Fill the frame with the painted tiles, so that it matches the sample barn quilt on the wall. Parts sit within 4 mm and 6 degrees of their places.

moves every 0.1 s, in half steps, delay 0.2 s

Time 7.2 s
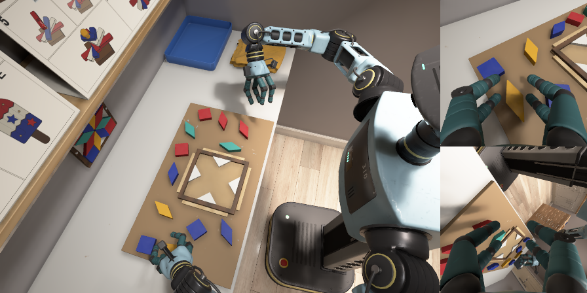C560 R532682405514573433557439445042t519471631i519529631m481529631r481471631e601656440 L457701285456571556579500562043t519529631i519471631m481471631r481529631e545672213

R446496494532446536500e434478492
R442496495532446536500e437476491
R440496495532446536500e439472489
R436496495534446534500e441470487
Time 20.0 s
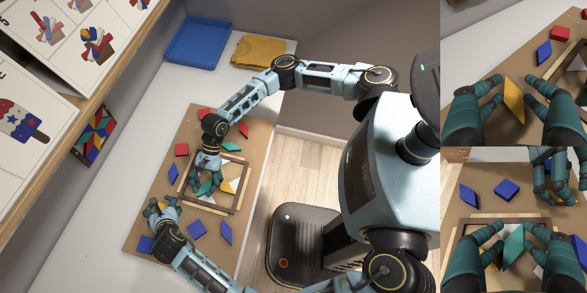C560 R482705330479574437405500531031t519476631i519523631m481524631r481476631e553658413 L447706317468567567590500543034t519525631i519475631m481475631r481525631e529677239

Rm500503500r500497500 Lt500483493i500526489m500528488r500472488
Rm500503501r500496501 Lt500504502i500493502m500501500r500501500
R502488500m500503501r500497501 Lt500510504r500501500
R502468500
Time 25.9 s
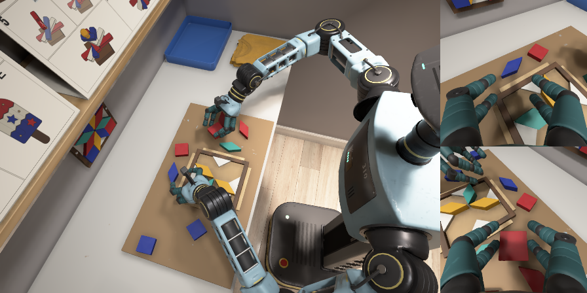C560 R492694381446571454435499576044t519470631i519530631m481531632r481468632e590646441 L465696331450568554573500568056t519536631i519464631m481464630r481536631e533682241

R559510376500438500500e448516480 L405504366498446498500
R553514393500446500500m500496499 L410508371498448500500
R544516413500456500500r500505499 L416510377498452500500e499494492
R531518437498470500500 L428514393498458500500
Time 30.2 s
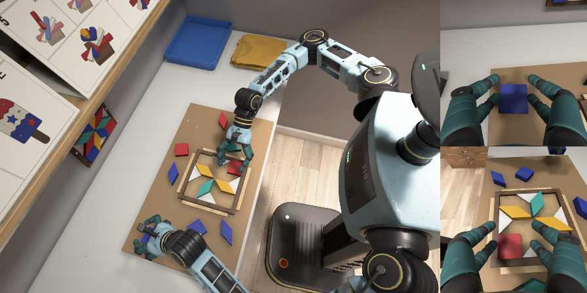C560 R505698351474571435407500537056t519464631i519536631m481536631r481464631e578651435 L443696293435569531544500590044t519530631i519470631m481469631r481531631e535677228

R413488538504562496500 L589492549500568498500e511490475
R409490540504564496500 L591494549500568498500r500496500
R407494540504564496500 L591496549502568498500
R407498540504564496500 L591498549502568498500m500504499
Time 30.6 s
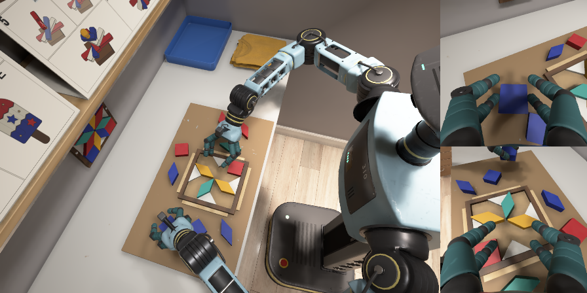C560 R492696356458573447422500562056t519464631i519536631m481536631r481464631e574650434 L457694301450570552572501569044t519530631i519470631m481469631r481531631e539676222

R409502540504564496500 L591502549502568498500
R409504542504564496500 L591504549500568498500m500505499r500495499
R413508540504562496500 L591504549500568500500
R417510539502560496500 L591506549500568500500
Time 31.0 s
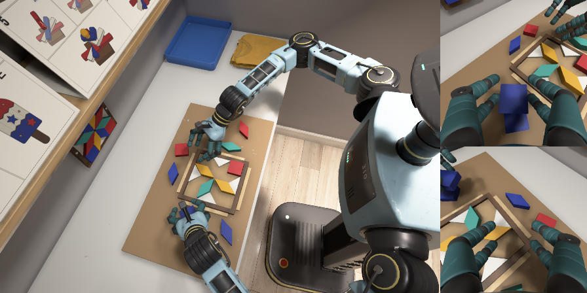C560 R476696363445576466448501586056t519464631i519536631m481536631r481464631e567650429 L472694310473570566593500538044t519530631i519470631m481469631r481531631e539675220

R430514532502552496500e447500450 L587508546502566498500
R442516528502542496500 L584510544502562498500r500495499
R461522520502530498500 L572510539500554498500r500494499
R476526513502520498500 L561512531500546500500m500505499
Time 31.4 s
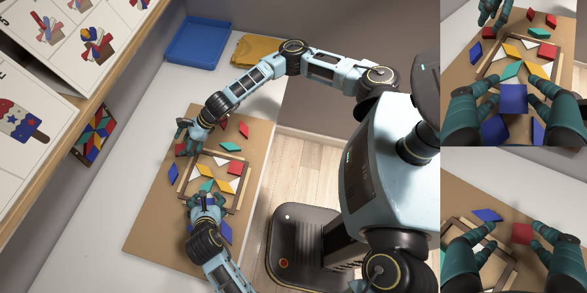C560 R462698369439578486479501598056t519464631i519536631m481536631r481464631e558650422 L487695318499570572600501501044t519530631i519470631m481469631r481531631e538676223

R489520507 L544514523500532500500
L528516515500522500500
L517510508m500506499
R502500500 Lr500494499
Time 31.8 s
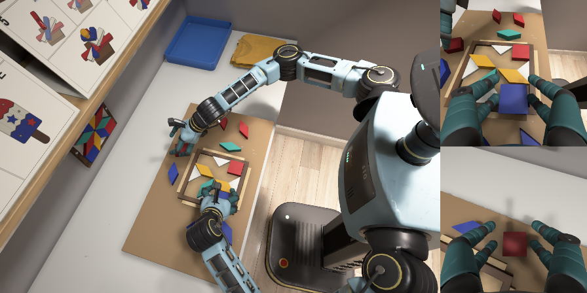C560 R456701372439579495492500600056t519464631i519536631m481536631r481464631e554651417 L497698323518570569597500474044t519530631i519470631m481469631r481531631e535677228

hold
Lr500493499
hold
hold
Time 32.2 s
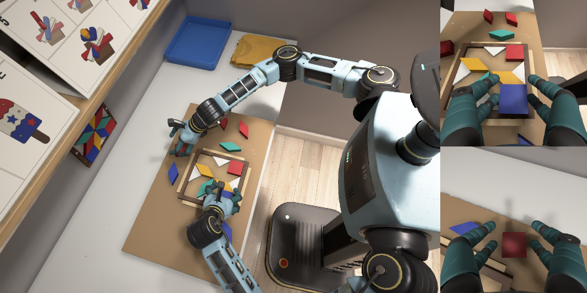C560 R456702372439579496493500600056t519464631i519536631m481536631r481464631e554651417 L499699324522570568595500469044t519530631i519470631m481469631r481531631e535678229

R502514500 L502510500500498498500
R502528500500502502500 L502520502499498494500m500507499
R502532500 L501522506497498492500
R502526500t500505500i500495500m500495500r500505500 L501518508497500492500
R504516500 L501516508497500492500r500493499
Rt500505500i500495500m500495500 L502516504497500492500
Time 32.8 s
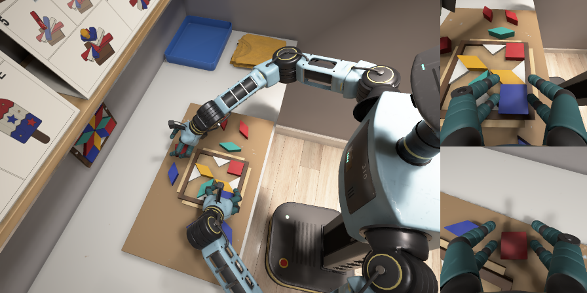C560 R456705373438579496494500600056t519464631i519536631m481536631r481464631e554653416 L499701325523569568595497470044t519530631i519470631m481469631r481531631e535679230

Rt500502500m500497500r500503500 L504512498
Rt500508499i500487498m500487498r500513498 L504508496t500506500i500493500m500501500r500499500
Rt500514497i500477494m500477494r500523495 Lm500499500r500501500
Rt500515496i500476493m500475493r500525493 Li500494500m500499500
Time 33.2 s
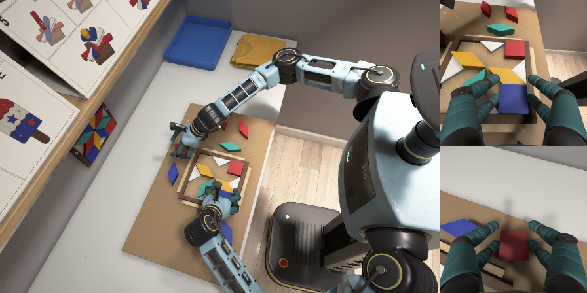C560 R456707373438579496494500600047t519469631i519532631m481532631r481468631e554654416 L499704326526569567595493470044t519530631i519470631m481469631r481531631e535679232

Rt500495501i500507501m500499500r500500501 Lm500498500r500502500
Rm500500501 Lt500501500m500498500r500502500
Rm500499500 Lm500497500r500503500
R502494500m500499500r500501500 L502496498m500497500r500503500
